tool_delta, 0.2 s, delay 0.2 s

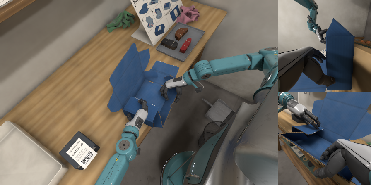R 92 752 389, -21 91 -35, -94 -10 32, 37, tips 15 7 124, 21 52 125, 4 66 125. L -75 701 309, -33 60 73, -73 33 -60, 67, tips 15 -7 124, 21 -89 125, 4 -88 125. Base. Camera 1628, -7 87 49, 100 8 0

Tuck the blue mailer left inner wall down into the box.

R499499500481497487482t500512500i500493499m500492500 L500500500500500500497t500499500i500503501m500500500 B500500500
